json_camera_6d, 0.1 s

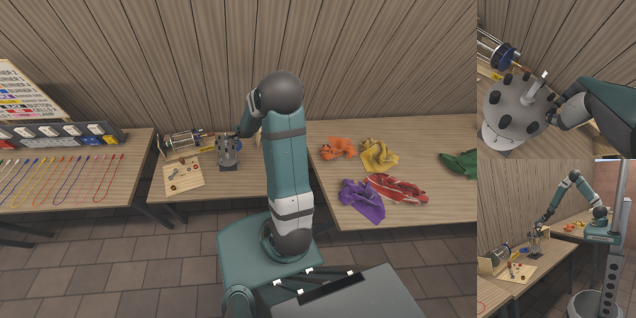R -14 -109 919, -11 54 83, -10 -84 54, 2, tips 16 33 124, 16 57 126, 7 45 63. Camera 926, 0 -58 -82
{"arm": {"position": [-0.014, -0.109, 0.919], "rotation": [-0.989, 0.020, -0.150, -0.098, -0.838, 0.536], "gripper": 0.002, "thumb": [0.016, 0.033, 0.124], "index": [0.016, 0.057, 0.126], "middle": [0.007, 0.045, 0.063]}}

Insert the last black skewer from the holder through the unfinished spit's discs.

{"arm": {"position": [-0.014, -0.107, 0.921], "rotation": [-0.989, 0.020, -0.149, -0.098, -0.838, 0.537], "gripper": 0.002, "thumb": [0.016, 0.032, 0.124], "index": [0.016, 0.058, 0.126], "middle": [0.007, 0.045, 0.064]}}
